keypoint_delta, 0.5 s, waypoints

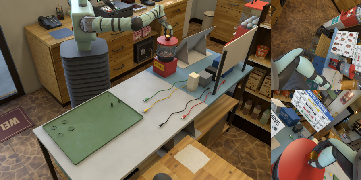R 251 743 1611, 0 100 0, 70 0 -71, 21, tips 13 22 104, 20 55 106, 5 56 105. L -166 689 2062, 56 8 -82, -32 -89 -31, 81, tips 13 10 103, 18 -89 104, 3 -90 105. Base. Camera 1063, 0 62 79, 100 -1 0

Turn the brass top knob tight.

R499499501491500495508500499t500497500i500503500m500503500 L501499500497502499498501500m500500500
